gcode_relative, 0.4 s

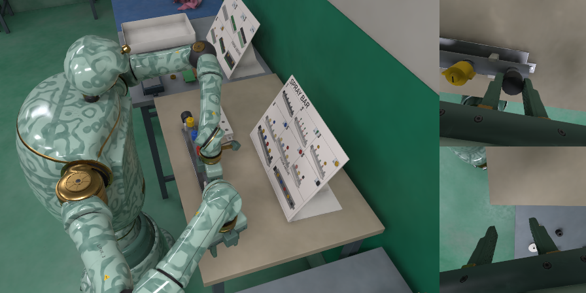R 409 -313 165, 0 1 -100, 90 44 0, 52. L 393 -39 91, 0 0 -100, 15 -99 -1, 31. Base. Camera 389 -775 1023, 3 69 -72, 100 -8 -3

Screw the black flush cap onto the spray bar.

T2 G91 G1 X0.1 Y0.6 Z-6.0 A0.0 B0.0 C0.0 S0.0
